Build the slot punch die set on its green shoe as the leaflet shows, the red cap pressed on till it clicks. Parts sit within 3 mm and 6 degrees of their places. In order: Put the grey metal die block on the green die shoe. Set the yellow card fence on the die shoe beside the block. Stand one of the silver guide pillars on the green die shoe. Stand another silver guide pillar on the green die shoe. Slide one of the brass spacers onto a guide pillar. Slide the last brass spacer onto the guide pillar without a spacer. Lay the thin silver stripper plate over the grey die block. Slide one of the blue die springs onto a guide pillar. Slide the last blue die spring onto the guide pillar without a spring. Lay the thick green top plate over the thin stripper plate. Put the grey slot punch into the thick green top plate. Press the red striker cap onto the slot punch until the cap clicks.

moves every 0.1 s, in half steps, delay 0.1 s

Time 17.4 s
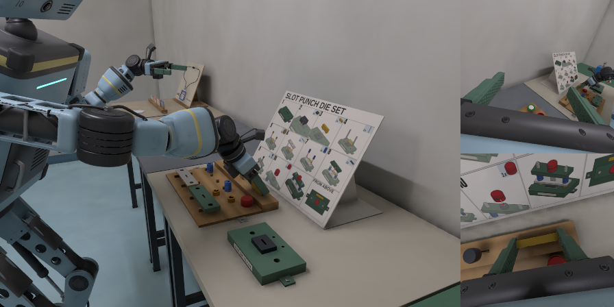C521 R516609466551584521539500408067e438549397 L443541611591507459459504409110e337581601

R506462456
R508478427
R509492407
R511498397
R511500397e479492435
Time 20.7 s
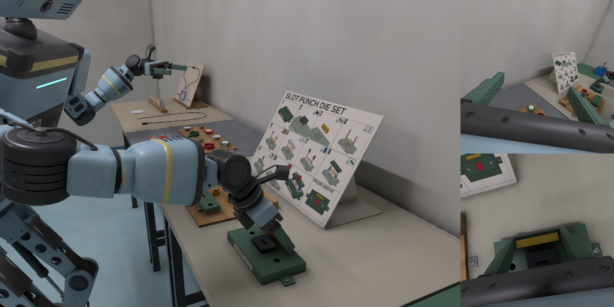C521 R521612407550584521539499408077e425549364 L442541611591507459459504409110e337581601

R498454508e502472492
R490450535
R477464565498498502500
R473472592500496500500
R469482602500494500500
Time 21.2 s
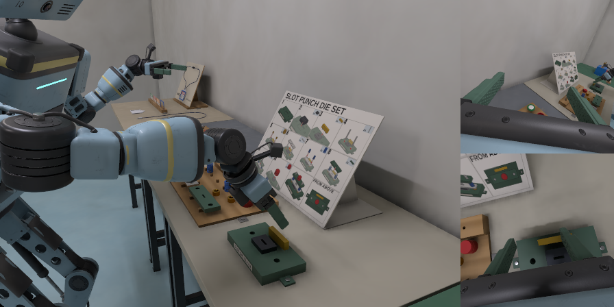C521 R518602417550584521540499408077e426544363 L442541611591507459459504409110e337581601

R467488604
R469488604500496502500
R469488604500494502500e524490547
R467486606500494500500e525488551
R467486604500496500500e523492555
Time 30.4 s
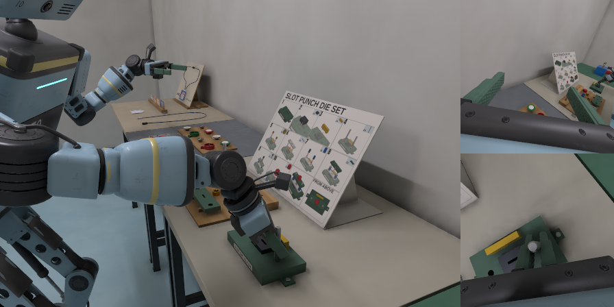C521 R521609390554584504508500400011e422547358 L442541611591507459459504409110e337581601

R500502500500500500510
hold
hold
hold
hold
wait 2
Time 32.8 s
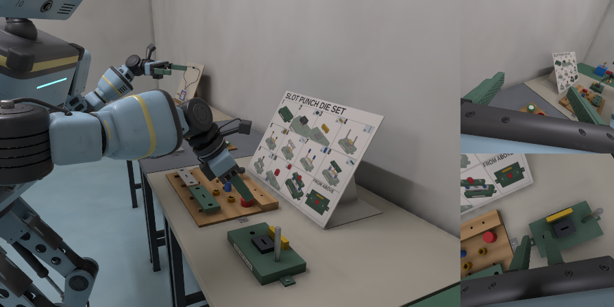C521 R504591421553584512524499403024e423538357 L443542611591507459459504409110e337581601

R482498611500484500500e537502558
R480502609500484500500e535502560
R480498611500484500500
R480500611500484500500
R480498611500484500500
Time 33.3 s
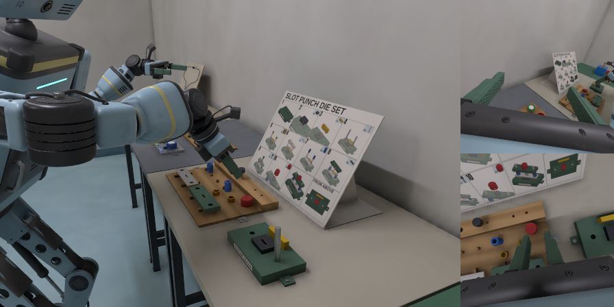C521 R499591451550584519538499407024e433539374 L442541611591507459459504409110e337581601

R480498609500484500500
R478498611500484500500e522498581
R480498611500486500500e518496585
R480498611502486500500e512500583
R480500609502484500500e508502586
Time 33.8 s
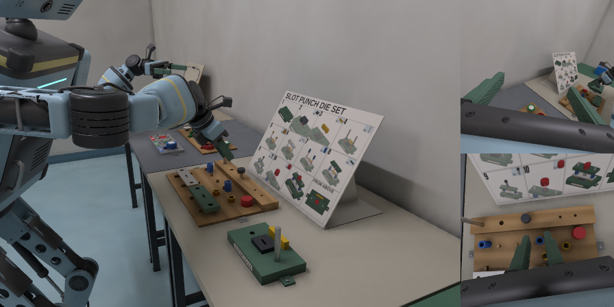C521 R493591481547584526551498414024e439539395 L442541611591507459459504409110e337581601

R480498609500484500500
R478500609500484500500
R477500607500484500500
R481506597500486500500
R489518563500492500500
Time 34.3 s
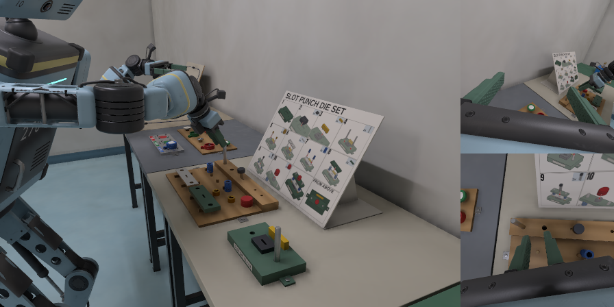C521 R487591511542585533563499422024e439540420 L442541611591507459459504409110e337581601

R495530526500496500500
R500522506
hold
hold
hold
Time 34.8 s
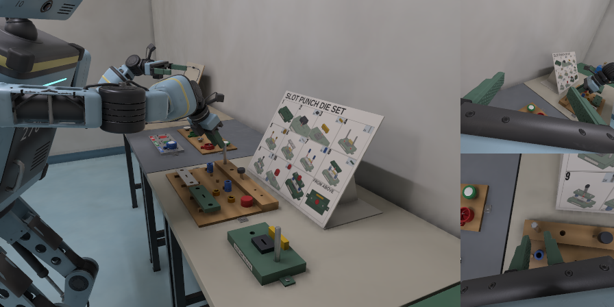C521 R486595520540585534566499425024e437543428 L442541611591507459459504409110e337581601

R506516506502500500500
R513530511504500498500
R515536513
R515532513502500500500
R515532513
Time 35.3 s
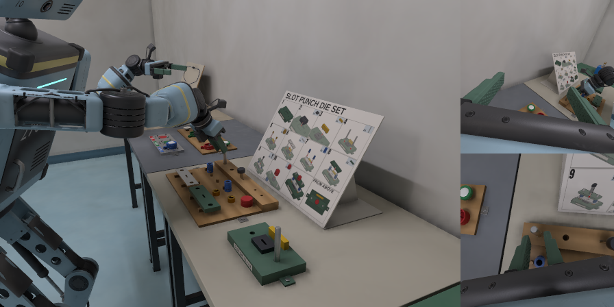C521 R488601522541584536566499425024e436546431 L442541611591507459459504409110e337581601

R515532515
R515532513
R513526511
R506516506
hold
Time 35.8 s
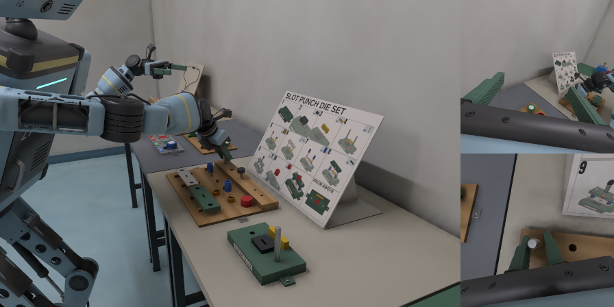C521 R492609525541584536566500425024e433551438 L442541611591507459459504409110e337581601

hold
hold
R502500500500500500476
hold
hold
hold
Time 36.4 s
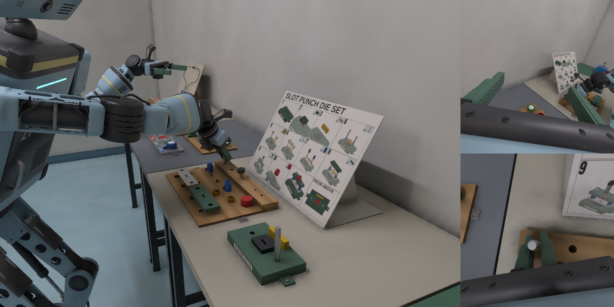C521 R492609525541584536566500425011e433551439 L442541611591507459459504409110e337581601

R498488500
R498468500
R502448500
R502438498
R503440482500502500500
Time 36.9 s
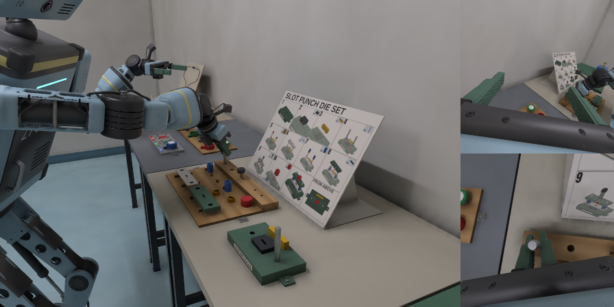C521 R492603525541584536566500425011e434548438 L442541611591507459459504409110e337581601

R506450456500506500500
R512468427500508500500
R517488407500510500500
R517502397500512500500
R517508395498514500500e509494409
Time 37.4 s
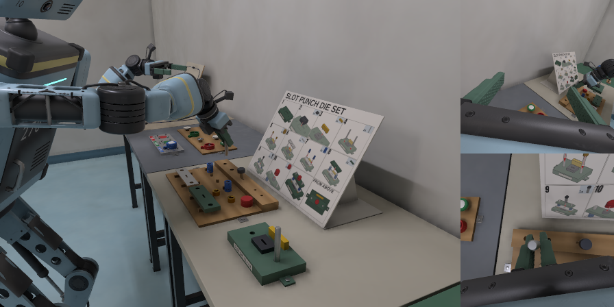C521 R495592511543584534562500421011e439542422 L442541611591506459459504409110e337581601

R517508395498514502500e504492414
R517504397500514502500
R517506397500512500500
R517506395498512500500
R517506395498512500500
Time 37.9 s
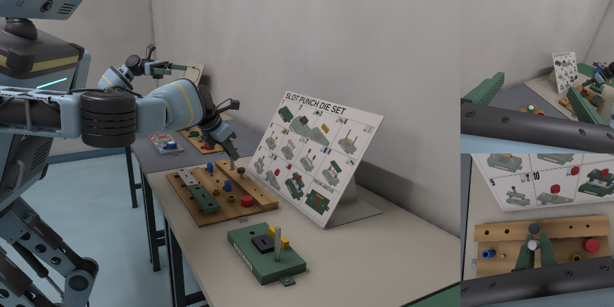C521 R499594483547584528551500414011e439541398 L442541611591506459459504409110e337581601

R517506397500514500500
R517506397500514500500e480496429
R517506395500514500500e476494431
R517504395500512500500e475496435
R517504397500512500500
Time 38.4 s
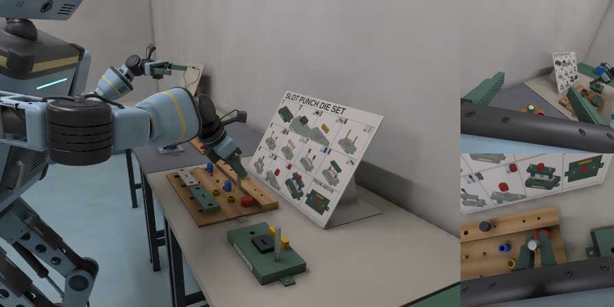C521 R504596454550584521540499408011e434541378 L442541611591507459459504409110e337581601

R515508395498514500500
R517506395498514500500
R517506399500512500500
R515510405500512500500e472498457
R510518427500510500500e478498469
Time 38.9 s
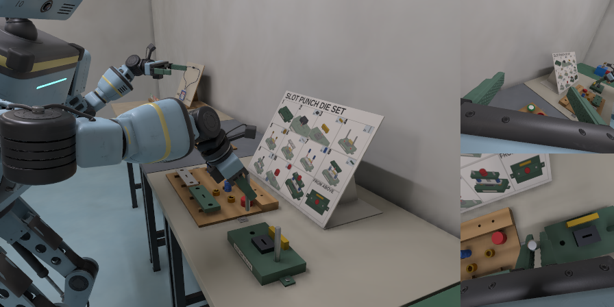C521 R508597426552584515529499404011e426542362 L442541611591507459459504409110e337581601

R506528462
R503526488
R500514498
hold
hold
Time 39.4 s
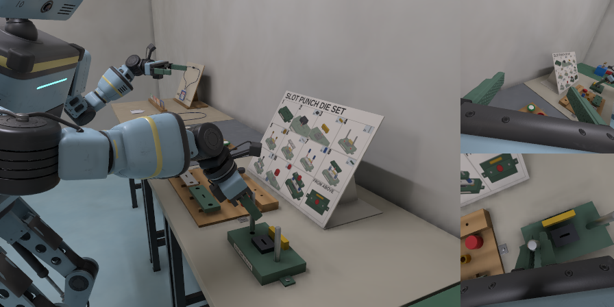C521 R509603416553584513525499403011e423543358 L443541611591507459459504409110e337581601

hold
R502504502
R502508504
R500512502
R500512500
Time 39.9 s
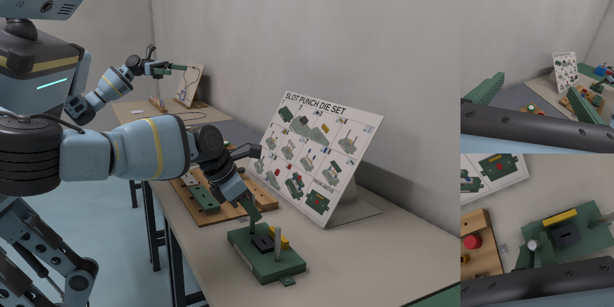C521 R509604416553584513525499403011e423544359 L442541611591507459459504409110e337581601

R500512500
R500514502
R500514500
R500514500
R500512500
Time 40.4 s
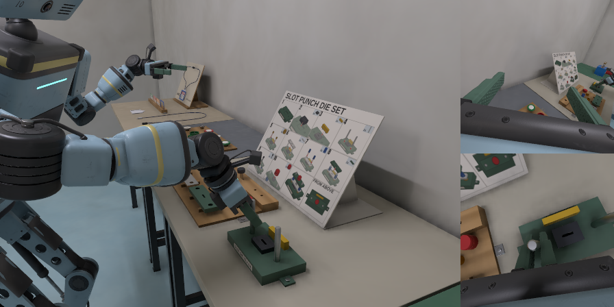C521 R510608416553584513525499403011e423545359 L442541611591507459459504409110e337581601

R500510500
hold
hold
R500502500500500500510
hold
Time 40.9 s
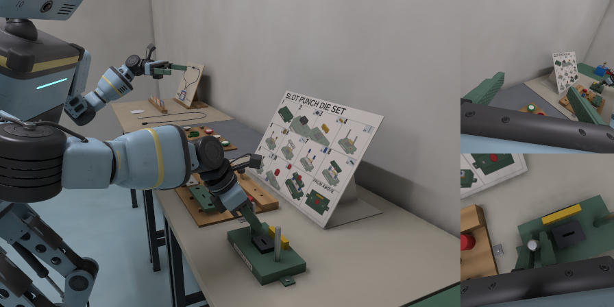C521 R510609416553584513525499403011e424546360 L442541611591507459459504409110e337581601

hold
hold
hold
hold
R486478497500500500513
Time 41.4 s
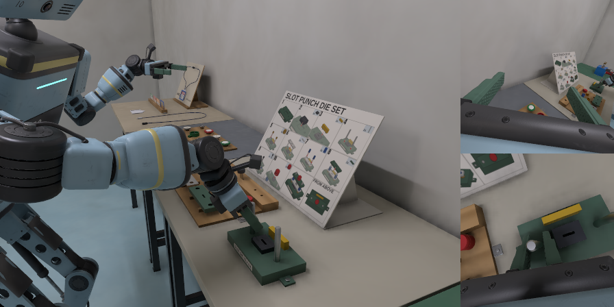C521 R510610416553584513525499403021e424546360 L442541611591507459459504409110e337581601

R472454493
R464438492
R460436498
R463444528500498500500
R471462562500496502500e517478517
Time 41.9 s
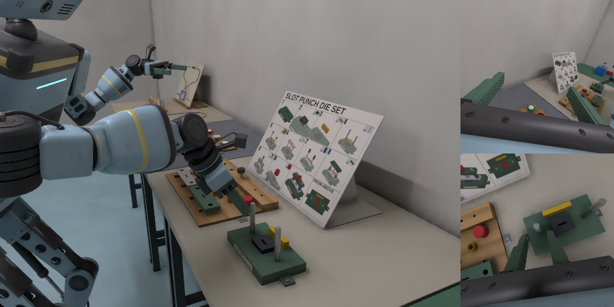C521 R501596415553584513525499403034e419542354 L442541611591506459459504409110e337581601

R483484591498492502500
R491500603498492502500
R493508608500492502500
R495506608500492500500e542502570
R493512606500492500500
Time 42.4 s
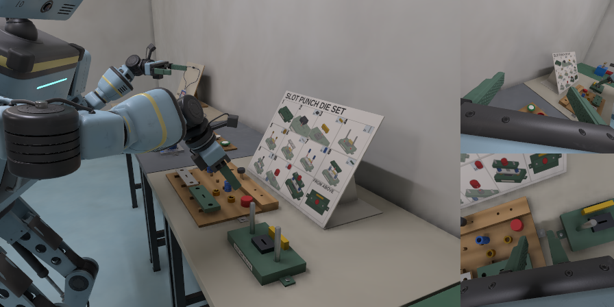C521 R497594441551584516531499405034e428540365 L443541611591507459459504409110e337581601

R495520598500492502500
R496542574500494502500
R498560546500496500500
R497560520
R498546504
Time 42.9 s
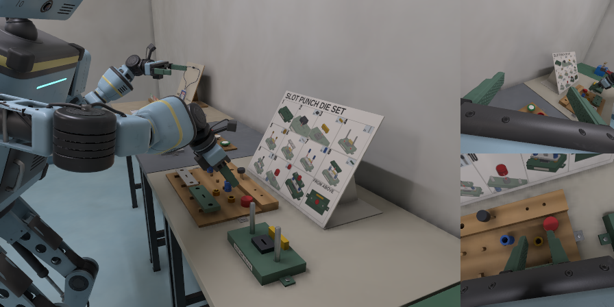C521 R496604461549585518537499407034e435545382 L442542611591507459459504409110e337581601

R500524500
R500508500
hold
hold
R500516500500500500503
R500530502
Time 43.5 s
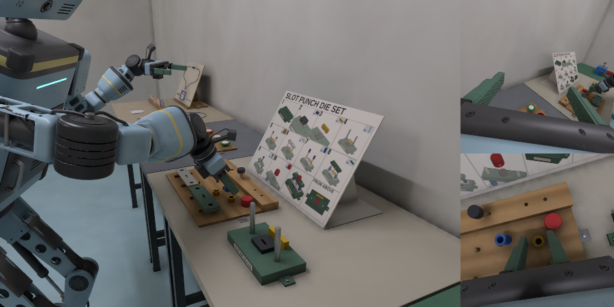C521 R496609461550585518537499407034e435549383 L442541611591507459459504409110e337581601

R498536502e498512504
R500530500
R500518498
hold
R500500500
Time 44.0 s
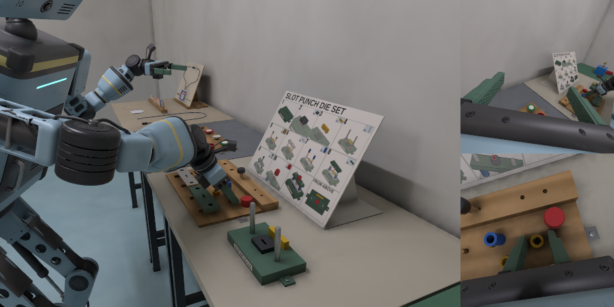C521 R496616461550585518537499407037e435552384 L442541611591507459459504409110e337581601

hold
R500500500502500500463
hold
R500500500500500500500
hold
R500496500
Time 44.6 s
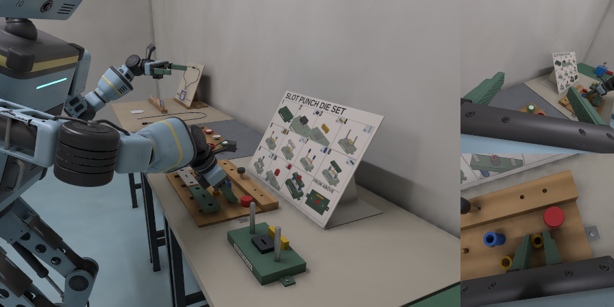C521 R496616461550585519537499407021e434552384 L442541611591507459459504409110e337581601

R500476500
R500452500
R502436500
R502428498
R505426482500502500500
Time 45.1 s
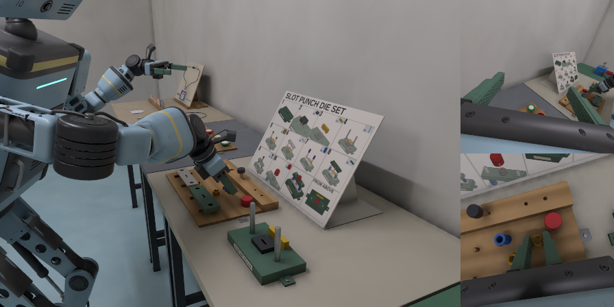C521 R496607461550585519537499407020e435548383 L442541611591507459459504409110e337581601

R512432461500506500500e497458474
R523450435500510500500e488466461
R528472412500512502500e481480451
R531484400500512502500e475490445
R533488396500514500500e475492449
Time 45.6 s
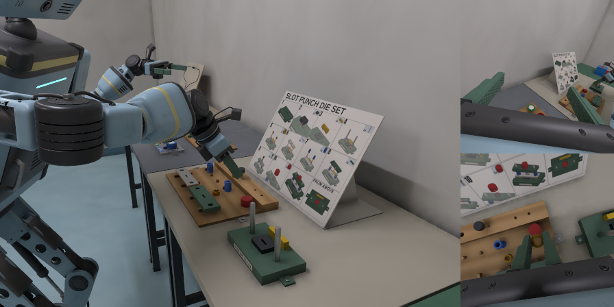C521 R500592448550585516530499405020e433539374 L442541611591506459459504409110e337581601

R535488396500516498500e473492451
R533490396498514500500e476494459
R533488398498514500500e476494463
R533490396500514500500e476494465
R533490396500514500500e478496469
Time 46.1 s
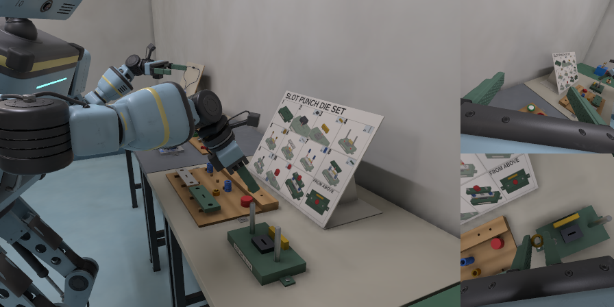C521 R509589420552585508518499402020e426537361 L442541611591506459459504409110e337581601

R533488396500516498500e479494473
R531492400500514500500
R529498410500512500500
R517516443498508500500
R507526476498504500500
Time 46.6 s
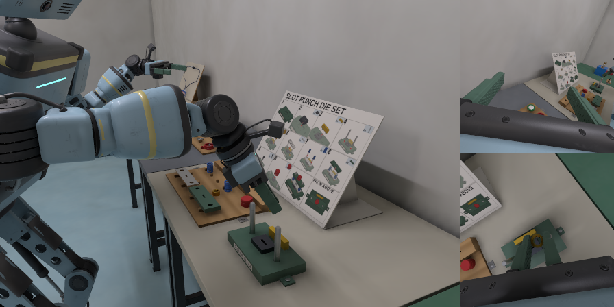C521 R518587393553585502505499400020e421537355 L442541611591507459459504409110e337581601

R502522496
hold
hold
hold
R500504500
R500510500502500498500
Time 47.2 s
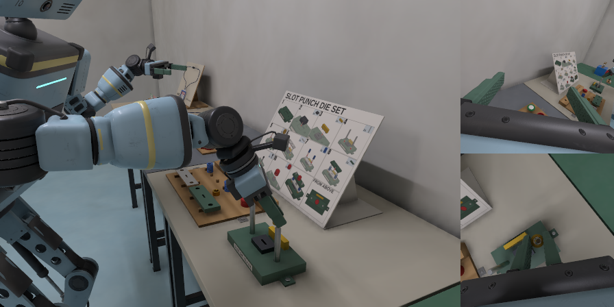C521 R519591390552585500503499400020e421538355 L442541611591507459459504409110e337581601

R500512500
R500514500
R500520500
R500528500
R500536500
